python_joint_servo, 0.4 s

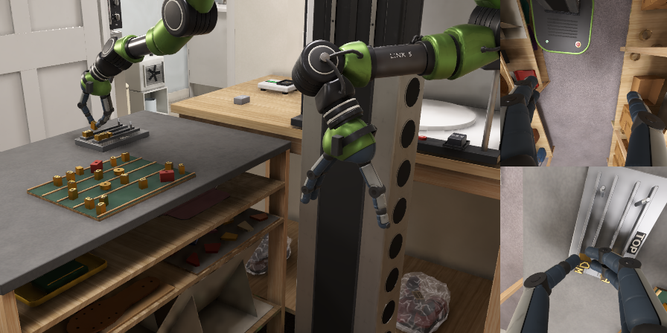R joints 93 16 59 38 -33 123, 94 -781 71, 0 -19 -98, -47 86 -17, 10, tips 0 -14 145, 12 11 145, -12 16 147. L joints -35 -32 118 -34 -109 -60, 224 189 139, 0 0 -100, 0 100 0, 126, tips 0 75 145, 12 -74 147, -12 -74 147. Torso joints 838. Base. Camera 955 643 533, -69 -63 -36, -68 74 0
right.servo_j([1.614, 0.271, 1.026, 0.658, -0.582, 2.147])
right.gripper.move(0.010)
right.move_thumb(0.000, -0.014, 0.145)
right.move_index(0.012, 0.011, 0.145)
right.move_middle(-0.012, 0.016, 0.147)
left.servo_j([-0.617, -0.552, 2.062, -0.587, -1.897, -1.039])
left.gripper.move(0.126)
left.move_thumb(0.000, 0.075, 0.145)
left.move_index(0.012, -0.074, 0.147)
left.move_middle(-0.012, -0.074, 0.147)
torso.move(0.838)
base.move(0.000, 0.000, 0.000)

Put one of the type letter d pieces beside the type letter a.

right.servo_j([1.621, 0.311, 0.972, 0.684, -0.622, 2.108])
right.gripper.move(0.000)
right.move_thumb(0.000, -0.011, 0.144)
right.move_middle(-0.012, 0.010, 0.145)
